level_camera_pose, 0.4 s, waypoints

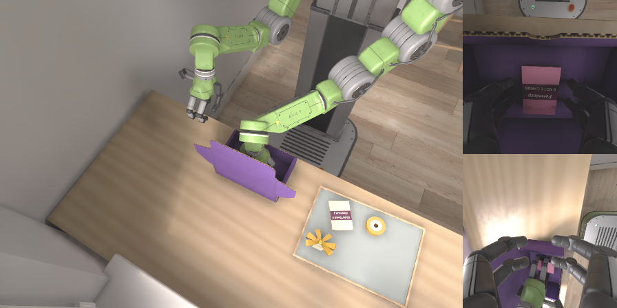R -139 886 572, -12 95 -29, 46 31 83, 33, tips 19 -25 130, 18 25 131, -18 25 131, -18 -25 131. L 16 1034 444, 0 100 0, 87 0 -49, 86, tips 18 51 147, 18 -50 147, -18 -50 146, -18 50 146. Base. Camera 1055, -6 90 43, 100 6 0
R465721393488595471546531583033t500500500i500500500m500500500r500500500 L504758361500600500587500451086t500500500i500500500m500500500r500500500 B500500500

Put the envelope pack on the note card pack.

R465721393488595471546531583034 L504755361500600500587500451088t500501500i500499500m500499500r500502500
